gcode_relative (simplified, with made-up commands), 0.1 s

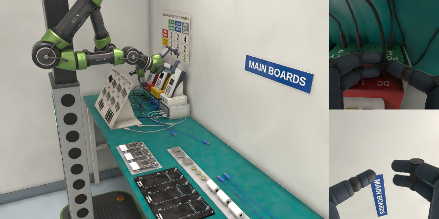R 389 -230 1263, 98 -4 19, -19 1 98, 21, tips 0 -20 129, 12 18 131, -12 19 131. L 459 514 892, 10 -2 -99, 6 100 -1, 6, tips 0 12 128, 12 -11 131, -12 -12 131. Base. Camera -221 -1462 1557, 37 85 -38, 92 -40 0

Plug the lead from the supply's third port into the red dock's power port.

T1 G91 G1 X-0.3 Y-0.3 Z0.0 A0.0 B0.0 C0.0 S20.9
T2 G91 G1 X0.0 Y0.0 Z0.0 A0.0 B0.0 C0.0 S11.1
T2 M100 (thumb) 0.0 1.5 -0.2
T2 M100 (index) 0.0 -1.8 -0.2
T2 M100 (middle) 0.0 -1.9 -0.2
